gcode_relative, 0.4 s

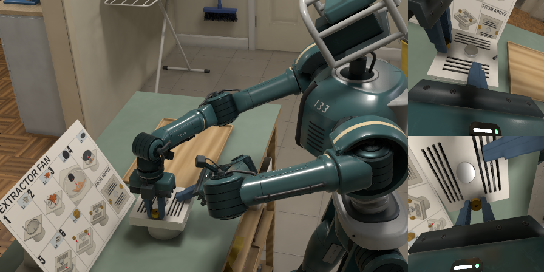R 534 20 109, 0 -1 -100, -96 29 0, 23. L 467 -45 107, 81 -22 -54, -25 -97 2, 0. Base. Camera 388 1225 1091, 0 -85 -53, -100 3 -5

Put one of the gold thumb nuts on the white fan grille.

T1 G91 G1 X-0.4 Y0.0 Z0.0 A0.2 B0.1 C0.0 S36.3
